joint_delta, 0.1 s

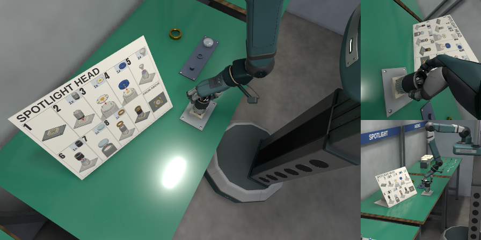R joints -23 75 126 -60 -16, 391 147 112, 11 -13 -99, 81 58 1, 56, tips 15 11 124, 24 82 125, 6 82 125. Torso joints 907. Camera 345 534 757, 11 -39 -92, -89 -45 8

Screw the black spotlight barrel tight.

R473539504396274501t500500500i500500500m500500500
